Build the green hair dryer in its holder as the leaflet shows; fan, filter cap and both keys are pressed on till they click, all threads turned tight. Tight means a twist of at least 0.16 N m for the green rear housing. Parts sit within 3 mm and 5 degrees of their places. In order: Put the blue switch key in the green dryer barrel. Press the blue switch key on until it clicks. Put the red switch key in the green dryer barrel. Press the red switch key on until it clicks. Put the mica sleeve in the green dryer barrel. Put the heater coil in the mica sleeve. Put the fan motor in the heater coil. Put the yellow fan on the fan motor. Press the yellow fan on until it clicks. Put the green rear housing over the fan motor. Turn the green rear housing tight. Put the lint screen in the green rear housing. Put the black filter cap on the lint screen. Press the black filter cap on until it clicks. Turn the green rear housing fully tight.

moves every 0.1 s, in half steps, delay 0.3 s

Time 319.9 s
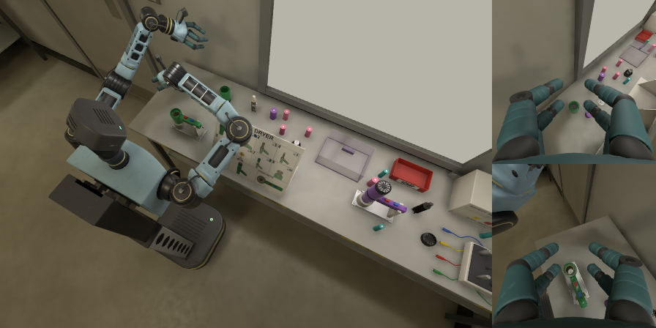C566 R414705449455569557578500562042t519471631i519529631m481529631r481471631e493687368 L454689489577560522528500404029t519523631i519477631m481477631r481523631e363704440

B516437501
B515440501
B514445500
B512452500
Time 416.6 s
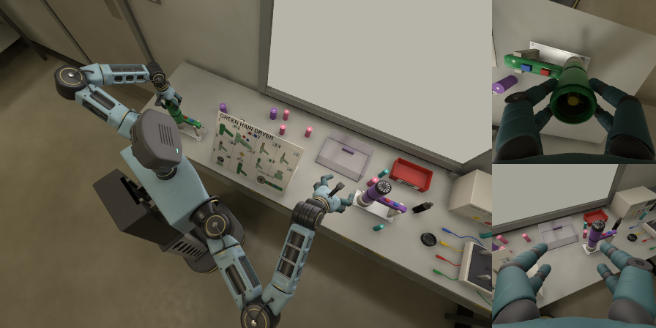C566 R575704321563558552564500423074t519455631i519545631m481545631r481455631e506698229 L405751450502600502406501534040t520527630i519471631m481471631r481528631e348664408

L499504502500634500500
L499504502500634500500
L499504502500634500500
L501504502500634500500
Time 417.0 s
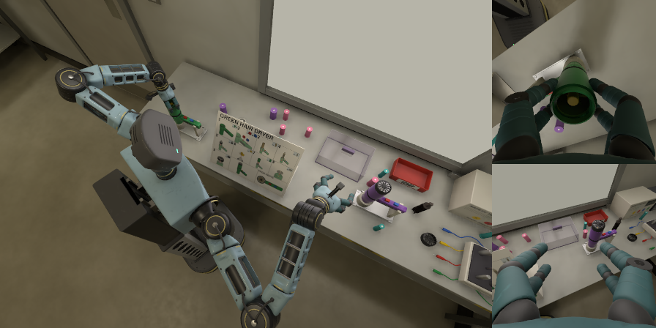C566 R575704321563558552564500423074t519455631i519545631m481545631r481455631e506698229 L405751450502600500455501589040t520527630i519471631m481471631r481528631e346668410

L502504501502634501500
L502504501502632501500
L500504500502632501500
L501502498500634500500
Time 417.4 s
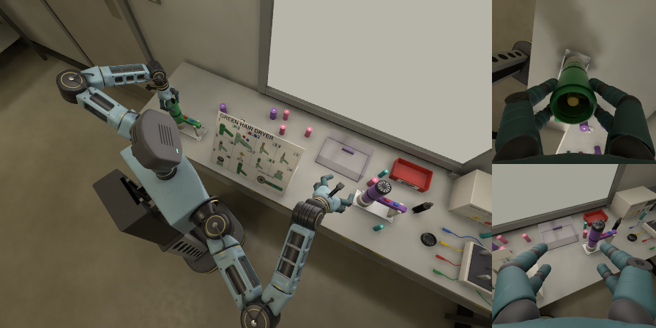C566 R575704321563558552564500423074t519455631i519545631m481545631r481455631e506698229 L405751450501600498529501596040t520527630i519471631m481471631r481528631e345671411

L501502498500634500500
L501502498500634500500i501542480m501542479r501461481
L501502498500634500500
L501502498500634500500i501542480m501541480r501461481
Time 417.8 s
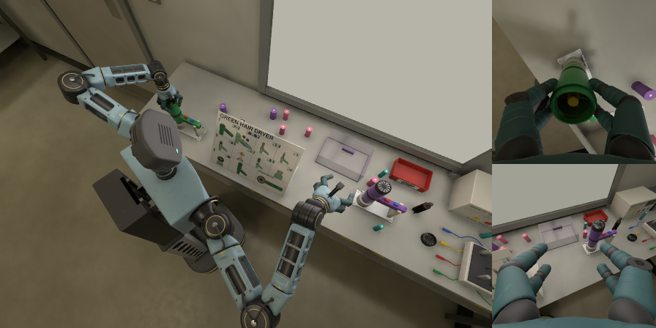C566 R575704321563558552564500423074t519455631i519545631m481545631r481455631e506698229 L405751450500600498587501550040t520527630i519471631m481471631r481528631e344673412

L501502498500634500500
L499502496501632498500
L499500496501632498500
L499502496500634500500
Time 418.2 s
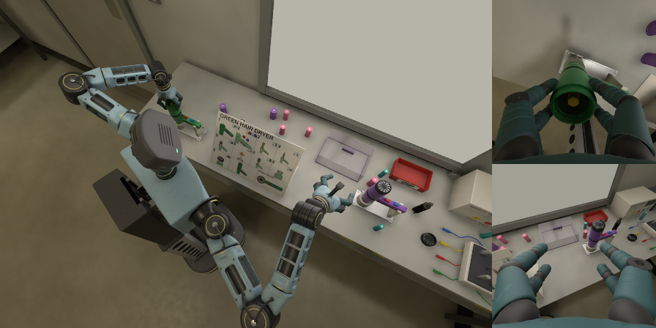C566 R575704321563558552564500423074t519455631i519545631m481545631r481455631e506698229 L405751450498600499597501477040t520527630i519471631m481471631r481528631e344675413

L499502498500628500500
L499500498500600500500i501542480m501541479r501461481
L499502498498568499500i501542480m501541479r501461481
L499502498498544499500i501542480m501541479r501461481
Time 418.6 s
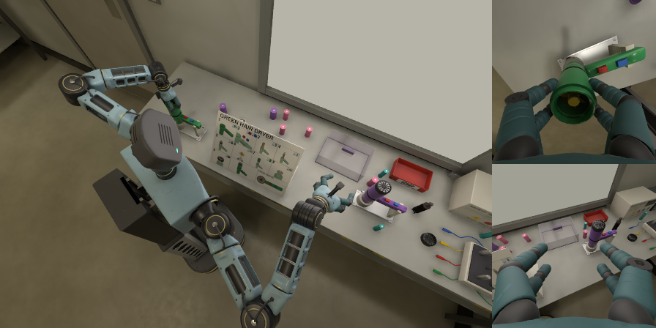C566 R575704321563558552564500423074t519455631i519545631m481545631r481455631e506698229 L405751450498600500555501416040t520527630i519471631m481471631r481528631e343676412

L499502498500532500500i501542480m501541479r501461481
L499502498500530500500i501542480m501541480r501461481
L499502498500528500500i501542480m501542480r501460481
L499502498498528499500i501542480m501542480r501460481
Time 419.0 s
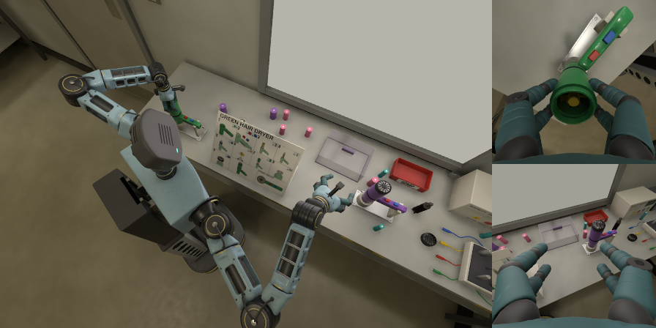C566 R575704321563558552564500423074t519455631i519545631m481545631r481455631e506698229 L405751450498600501510501401040t520527630i519471631m481471631r481528631e342677412

L499502498498528499500i501542480m501542480r501460481
L499502498500530500500i501542480m501541480r502460481
L499502498500528500500i502542480m502541480r502461481
L499502498500524500500t498475492i502542480m502541480r502461481
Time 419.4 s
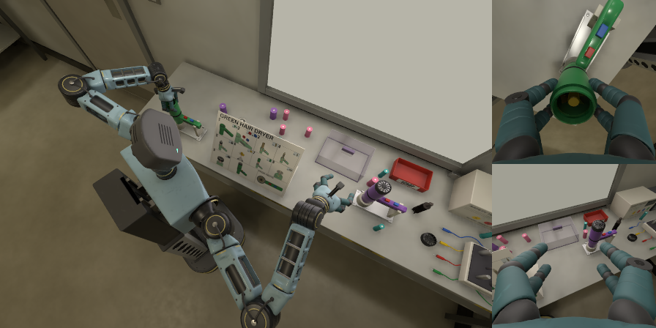C566 R575704321563558552564500423074t519455631i519545631m481545631r481455631e506698229 L405751450498600501494501400040t520527630i519471631m481471631r481528631e342677412

L499502498498518499500i502542480m502541480r502461481
L498500499500500500500i502542480m502541480r502460481
Li502542480m502541480r502460481
Li502542479m502541479r502460481
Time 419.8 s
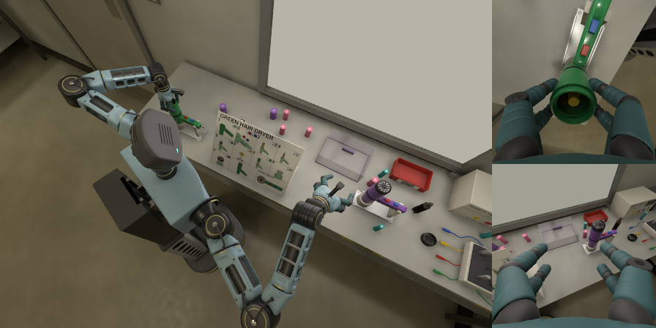C566 R575704321563558552564500423074t519455631i519545631m481545631r481455631e506698229 L405751450499600502480501402040t520527630i519470631m481471631r481528631e342677411

Li502542479m502541479r502460481
Li502542479m502541479r502460481
Lt499476492i502540481m502540481r502462482
Lt499488497i501521494m501521494r501480494
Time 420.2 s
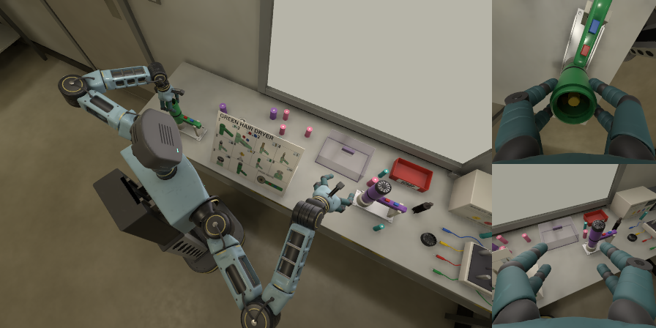C566 R575704321563558552564500423074t519455631i519545631m481545631r481455631e506698229 L405751450498600502481501402040t520527630i519471631m481471631r481528631e342677411

Lt500501500i500499500m500499500r500501500
Lt500502500i500498500m500498500r500502500
Lt500504500i500496500m500496500r500504500
Lt499511500i500490500m500490500r500511500
Lt499513501i500489500m500489500r500512500
Lt499509501i500492500r500509500
Lt499503501i500498500m500497500r500504501
